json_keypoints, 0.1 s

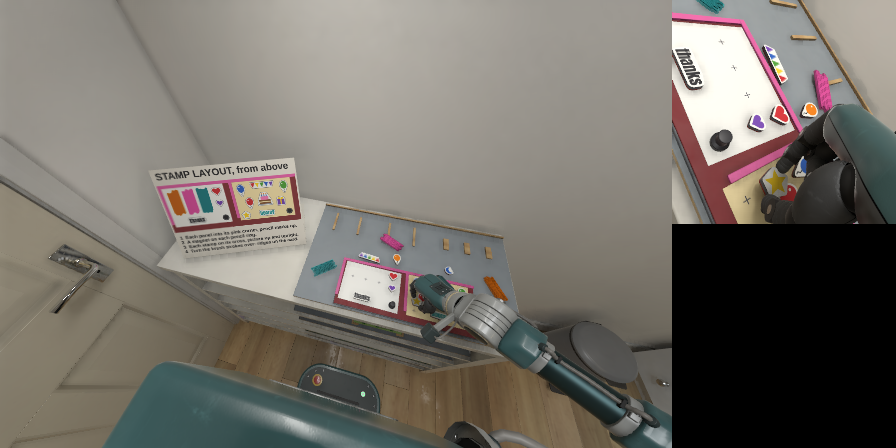R 364 -159 66, 1 0 -100, 82 57 1, 12, tips 15 28 124, 15 65 125, 6 45 62, -10 43 56, -22 41 51. Base. Head 14 54. Camera 121 12 696, 57 15 -81, 24 -97 0
{"arm": {"points": [363.0, -158.7, 185.9, 351.1, -168.3, 65.8, 377.4, -150.0, 66.0], "thumb": [15.2, 27.7, 124.3], "index": [15.2, 64.8, 125.3], "middle": [6.5, 44.7, 62.5], "ring": [-10.5, 43.2, 55.6], "little": [-22.0, 41.4, 50.9]}, "base": [0.0, 0.0, 0.000], "head": [0.245, 0.942]}

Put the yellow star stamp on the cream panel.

{"arm": {"points": [347.4, -162.9, 165.6, 340.0, -169.2, 45.6, 356.1, -157.5, 45.7], "thumb": [16.1, 36.3, 122.3], "index": [16.2, 57.6, 123.6], "middle": [6.5, 44.7, 62.4], "ring": [-10.7, 43.5, 55.4], "little": [-21.4, 40.9, 51.3]}}
